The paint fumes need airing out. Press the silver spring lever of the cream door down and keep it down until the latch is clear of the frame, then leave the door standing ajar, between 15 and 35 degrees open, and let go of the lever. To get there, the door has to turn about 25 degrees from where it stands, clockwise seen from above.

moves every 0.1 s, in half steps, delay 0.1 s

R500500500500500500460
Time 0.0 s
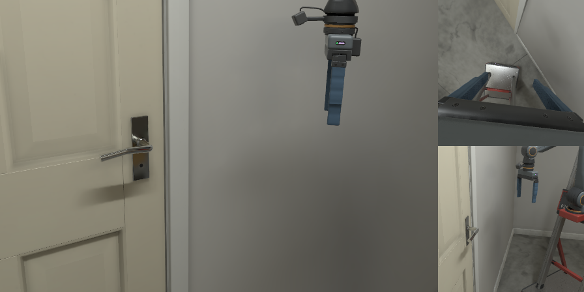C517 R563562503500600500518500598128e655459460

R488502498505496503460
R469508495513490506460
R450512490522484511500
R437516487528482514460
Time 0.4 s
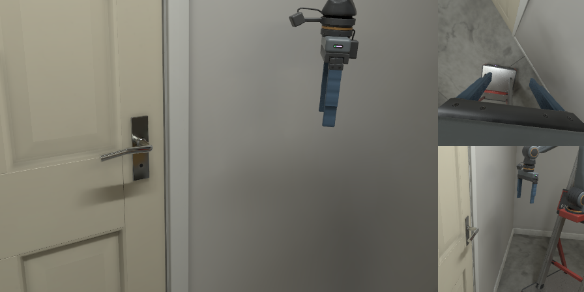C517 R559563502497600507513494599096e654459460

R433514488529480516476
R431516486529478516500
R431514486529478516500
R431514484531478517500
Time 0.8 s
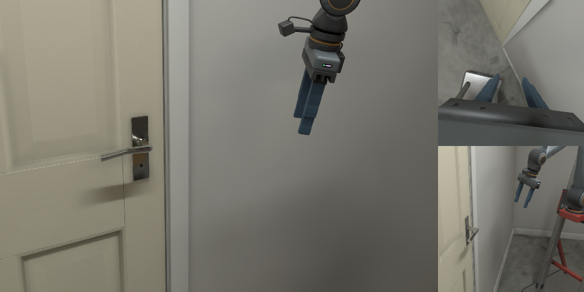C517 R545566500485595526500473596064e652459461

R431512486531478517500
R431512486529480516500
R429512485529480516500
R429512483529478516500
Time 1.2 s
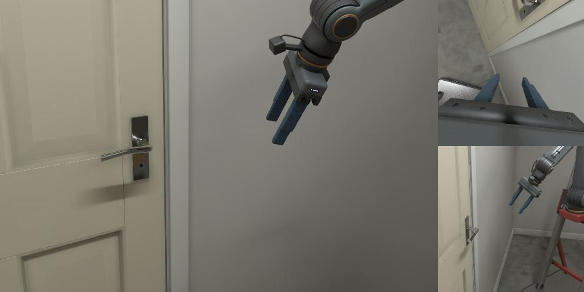C517 R532568497471587541491455589064e646459461

R429510483531478515500
R429510485531478517500
R430508482531478517500
R430508482529478516500
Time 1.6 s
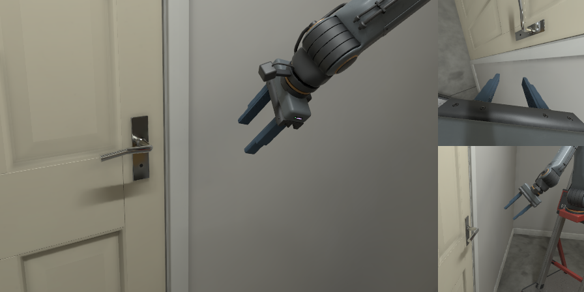C517 R515571493453570554483433572064e636460459

R430508480529478516500
R430508480531478515500
R430508480531478517500
R428508479531476517500
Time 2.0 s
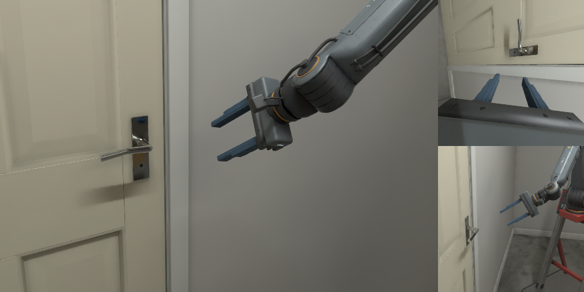C517 R500574489438552559481417553064e623464456

R430506476531476515500
R432506476531478515500
R432506476531478515500
R432508476529478516500
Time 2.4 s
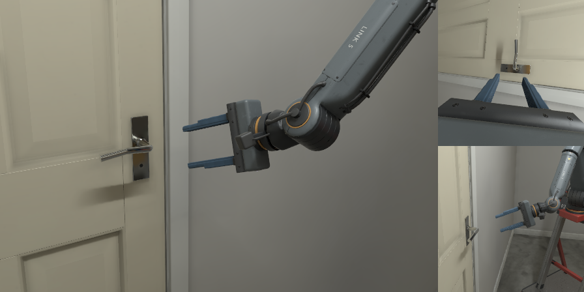C517 R485575484424531557484406530064e608470453

R432508476529478518500
R433508474531478517500
R441508475528480514500
R450506479522482513500
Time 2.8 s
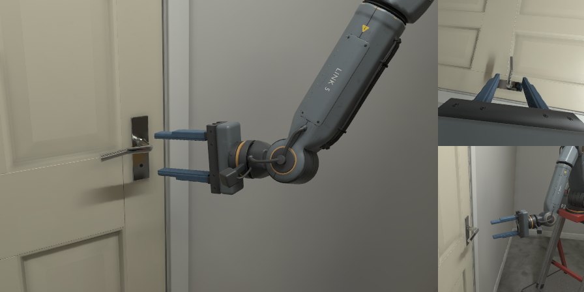C517 R471577479413511549492401507064e592480452

R468504487515488508500
R485502494
R498498498502498502500
hold
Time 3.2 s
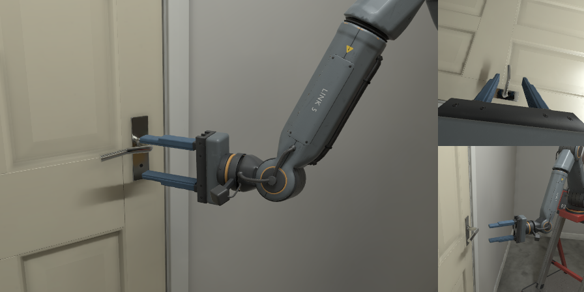C517 R465578477410503543496400497064e585486452

hold
R489502508500500498500
R471502519501500496500
R452504528505500493500
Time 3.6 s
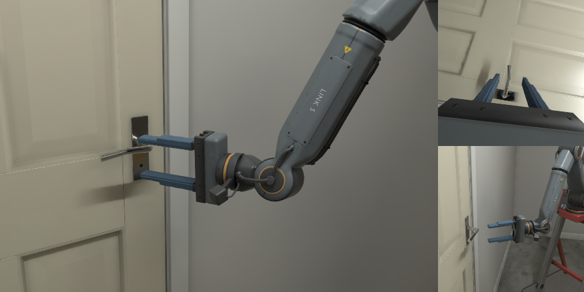C517 R463578478410503543495400497064e584487452

R440508533507498491500
R435508536507498491500
R433508535505500491500
R440504530503500495500
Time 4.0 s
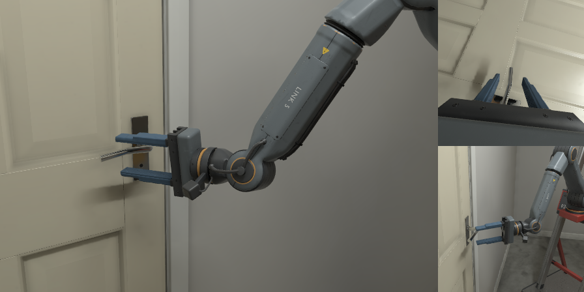C517 R450580485410506542490401492064e580491457

R451504524
R464502518
R473502510
R486500504
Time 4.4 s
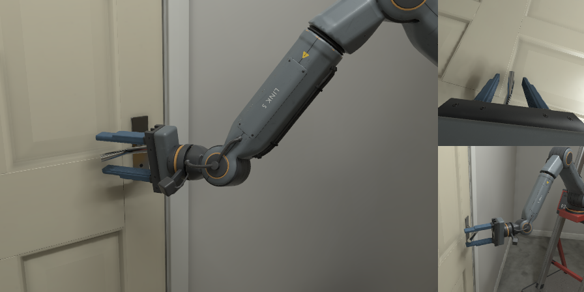C517 R441581490410507543488401491064e575496459

R494502503
hold
R500500500
hold
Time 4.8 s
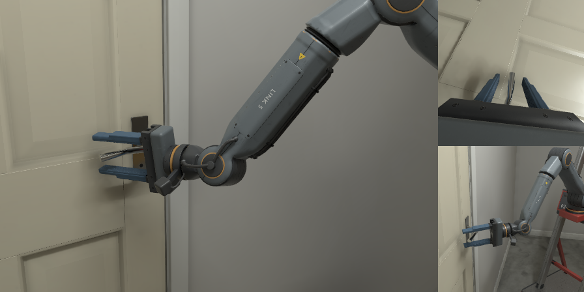C517 R439581490410507542488401491064e574497460

hold
R500500500500500500460
R500500500500500500460
R500500500500500500460
hold
R500500500500500500460
R500500500500500500461
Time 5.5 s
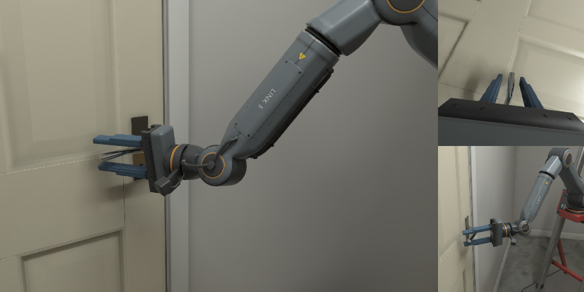C517 R439581490410507542488401491049e574497460

hold
hold
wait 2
R500502500502500498500
R502514500507500491500
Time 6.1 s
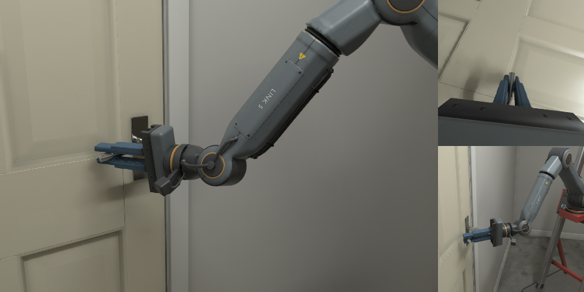C517 R439581490410507542488401491016e574497460

R502528502511500482500
R505540503518500473500
R509548505522500470500
R511548506521500468500
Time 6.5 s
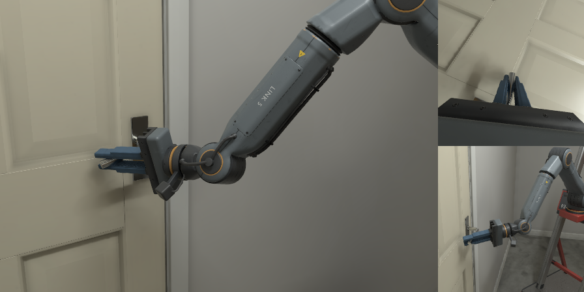C517 R440585491411515543475405482016e574496460

R513546508519500469500
R516544512519500469500
R518544513521500468500
R520540513519502469500
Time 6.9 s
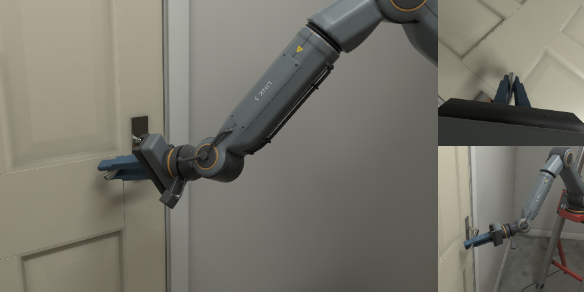C517 R442592492416527546456416468016e575496459

R520536513518502473500
R520530513515502477500
R518526511511502482500
R519518503506502489500
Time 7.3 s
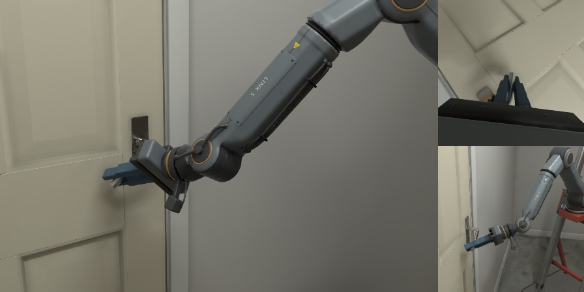C517 R444596493421535550442430459016e575496459

R521514493503504495500
R527512480502506498500
R534512469500508498500
R540510455500512498500
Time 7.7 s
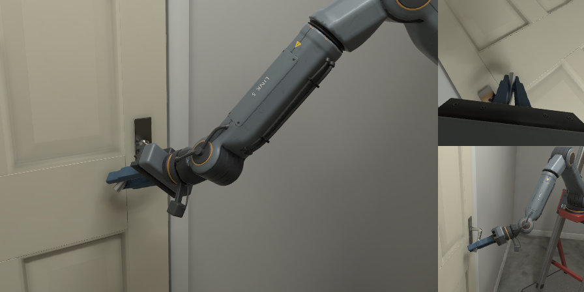C517 R447597490424536553439432459016e575496456

R544510443500514500500
R546508432498514500500
R545506426497514505500
R535498424492514515500
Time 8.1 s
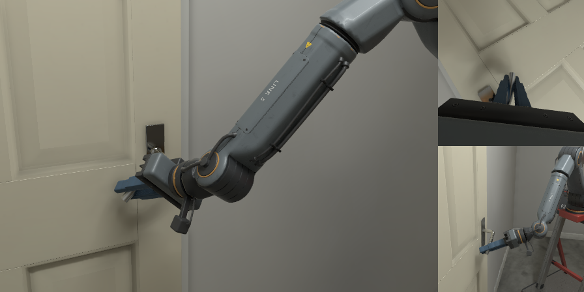C517 R454597476429536561436431466016e577495447

R525490427488512524500
R520486430485512531500
R516484435485510533500
R516484433487510532500
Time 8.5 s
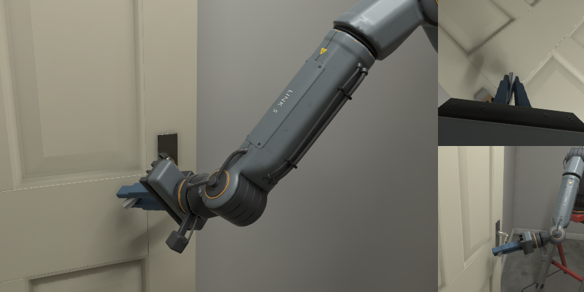C517 R458593462430530565444420477016e578496437

R516482433487510532500
R516482433487510534500
R514480433489510536500
R514480433489510534500
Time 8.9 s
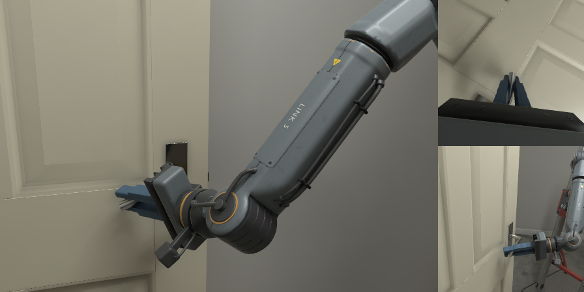C517 R460587446431518570465407489016e579499427

R516480433491510534500
R515486437494510525500
R514490445497508517500
R510494460497506509500
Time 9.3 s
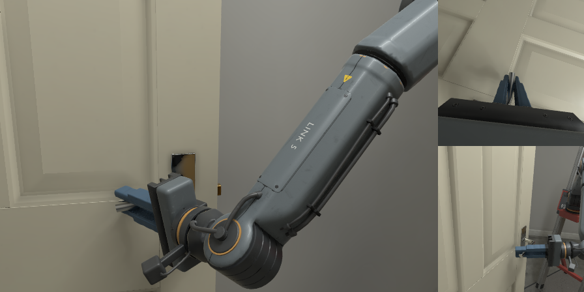C517 R462582432435509575483402496016e579505418

R508498472
R506500487500500500500
hold
hold
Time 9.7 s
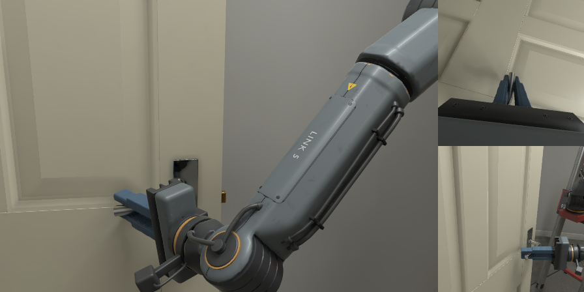C517 R463581427437507577485401498016e578508414

R506500499500498500540
R506500497500498500540
R506500497500498500540
R507500495500500500540
R509500495500498500540
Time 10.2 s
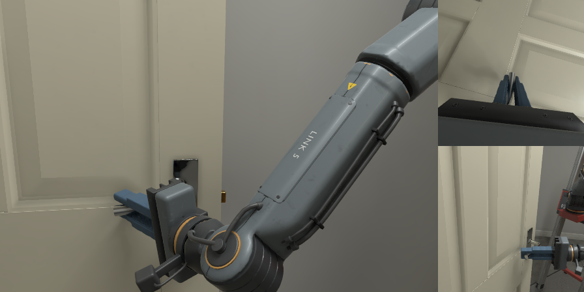C517 R463581427436507577485401497017e578508414

R505500493500498500525
R512498486
R524498470
R543494451
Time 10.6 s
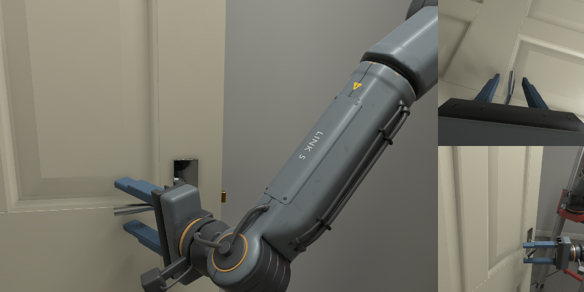C517 R465581425436507577485401497064e580507413

R557494435
R565492423
R563494425
R551494439
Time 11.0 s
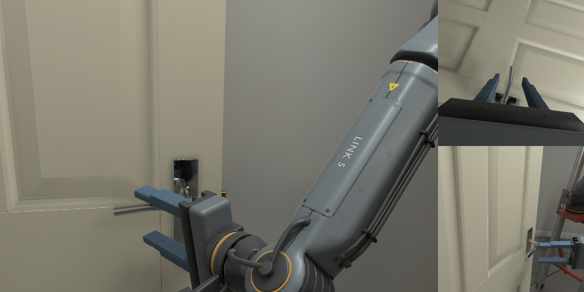C517 R476579412436507576485401497064e586505407

R538496458
R519498479
hold
hold
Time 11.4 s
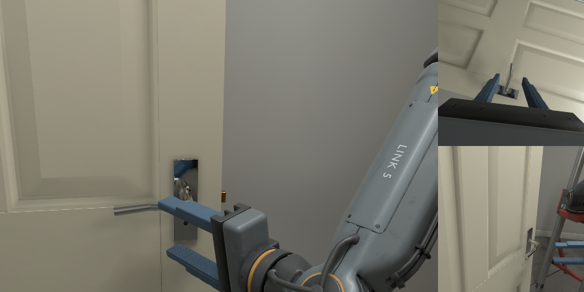C517 R484579402436507576485401497064e590505402

R500498500
hold
hold
hold
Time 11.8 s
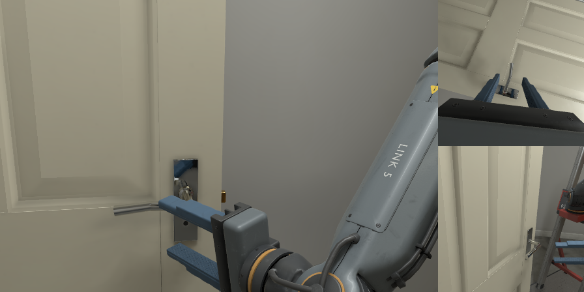C517 R484578402436507577485401497064e590505402

hold
hold
hold
hold
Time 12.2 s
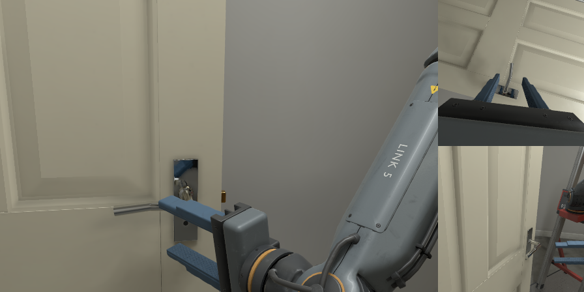C517 R484578402436507576485401497064e590505402

R500500500
hold
hold
hold
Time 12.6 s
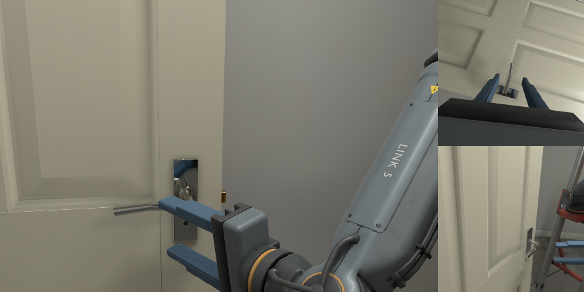C517 R484578402436507576485401497064e590505402

done
